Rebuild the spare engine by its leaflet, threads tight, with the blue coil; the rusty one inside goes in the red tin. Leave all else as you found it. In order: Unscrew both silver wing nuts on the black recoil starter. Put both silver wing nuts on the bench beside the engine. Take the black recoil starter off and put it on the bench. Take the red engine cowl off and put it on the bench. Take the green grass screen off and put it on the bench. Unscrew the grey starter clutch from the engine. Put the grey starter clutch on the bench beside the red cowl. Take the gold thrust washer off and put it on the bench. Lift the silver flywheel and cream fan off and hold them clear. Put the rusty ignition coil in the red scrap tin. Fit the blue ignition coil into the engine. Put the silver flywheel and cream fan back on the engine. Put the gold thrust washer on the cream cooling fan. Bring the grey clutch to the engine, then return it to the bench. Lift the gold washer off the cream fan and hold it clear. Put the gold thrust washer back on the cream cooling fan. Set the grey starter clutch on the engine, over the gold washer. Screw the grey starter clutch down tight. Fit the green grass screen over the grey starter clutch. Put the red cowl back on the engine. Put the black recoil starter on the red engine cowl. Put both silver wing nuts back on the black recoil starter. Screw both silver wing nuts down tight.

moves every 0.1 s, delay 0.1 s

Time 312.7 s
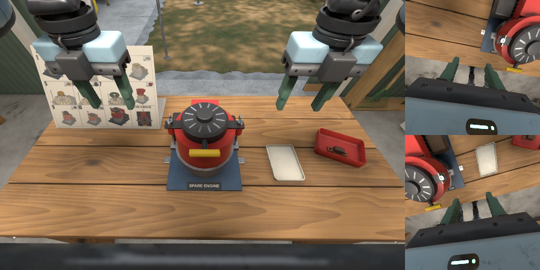C552 R546559314500600500600500495060e613522281 L455561316500600500600500493060e386521283 E500552

hold
hold
hold
hold
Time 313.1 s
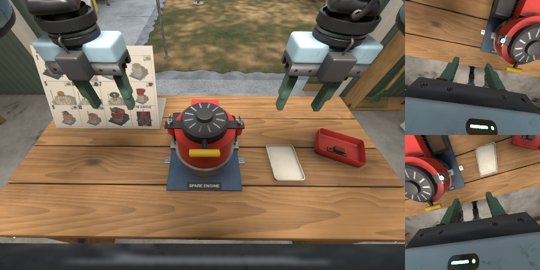C552 R546559314500600500600500495060e613522281 L455561316500600500600500493060e386521283 E500552

done
